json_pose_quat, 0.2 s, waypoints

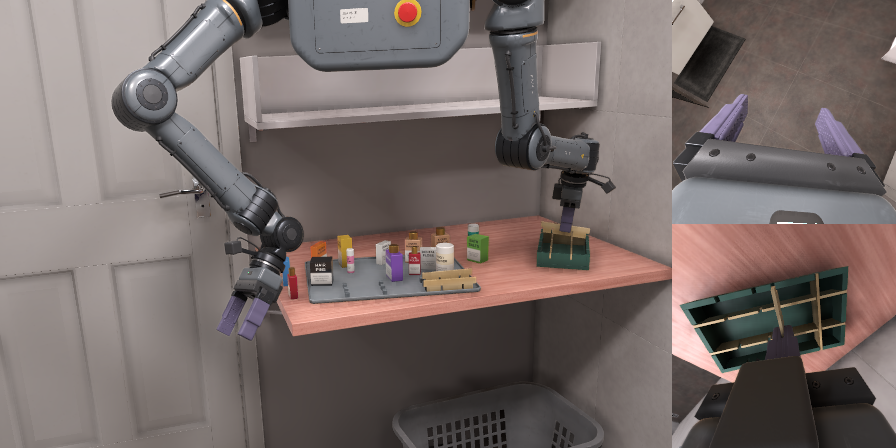R 449 -447 80, 14 8 -99, 97 -21 12, 3. L -204 271 53, -59 33 -74, 70 67 -26, 94. Base. Camera -1236 -111 536, 95 17 -25, 16 -99 -4
{"right": {"position": [0.449, -0.447, 0.080], "rotation": [0.013, 0.774, 0.629, 0.078], "gripper": 0.003}, "left": {"position": [-0.204, 0.271, 0.053], "rotation": [0.362, -0.406, -0.839, -0.023], "gripper": 0.094}, "base": [0.000, 0.000, 0.000]}

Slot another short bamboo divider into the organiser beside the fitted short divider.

{"right": {"position": [0.448, -0.447, 0.076], "rotation": [0.013, 0.773, 0.628, 0.083], "gripper": 0.000}}
